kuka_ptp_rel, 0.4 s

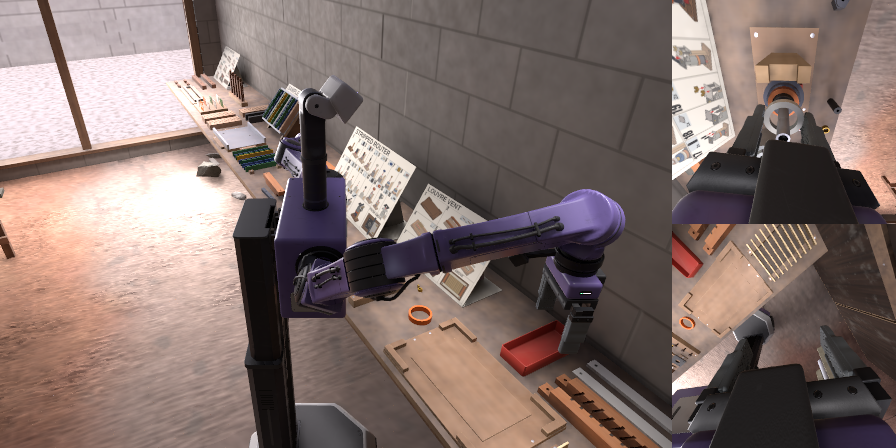R joints 159 42 26 60 79 137 125, 485 -471 557, 0 0 -100, 0 -100 0, 94. L joints 85 124 71 48 -46 -90 -124, -35 826 166, 0 0 -100, -95 -31 0, 51. Torso joints 812. Base. Camera 122 -1078 1131, -1 85 -52, 100 1 -1

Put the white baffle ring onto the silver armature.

R: PTP_REL {A1 -0.04, A2 -0.01, A3 0.00, A4 -0.05, A5 0.01, A6 0.00, A7 -0.03}
L: PTP_REL {A1 1.06, A2 -0.56, A3 -1.65, A4 -0.95, A5 0.21, A6 0.72, A7 -0.77}
L: GRIP(40.7)
